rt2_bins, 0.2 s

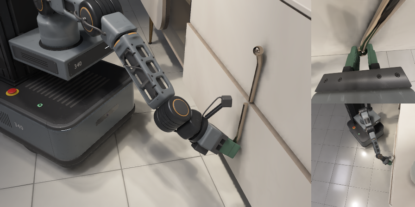R 779 -123 376, 73 40 -56, 65 -66 38, 21. Camera 920 -735 969, -41 68 -60, 85 53 1

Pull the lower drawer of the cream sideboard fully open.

0 115 113 128 128 127 131 255
